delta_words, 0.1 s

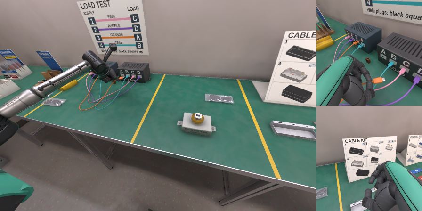R 451 79 233, -24 90 35, 83 0 55, 5, tips 17 32 107, 18 61 108, 6 43 74, -10 40 66, -22 39 60. L -256 318 572, 33 88 34, 73 -1 -69, 0, tips 18 -39 106, 19 -50 108, 6 -45 63, -11 -43 55, -22 -42 51. Base. Head 18 30. Camera 400, -5 68 73, 100 8 0

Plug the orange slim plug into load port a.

R right 0 close 1t500500500i500500500m500500500r500500500l500500499 L left 22 down 6 away 28 ccw 10 tipleft 1t503481487i504518485m500501500r500500500l501501501 B500500500 E500500
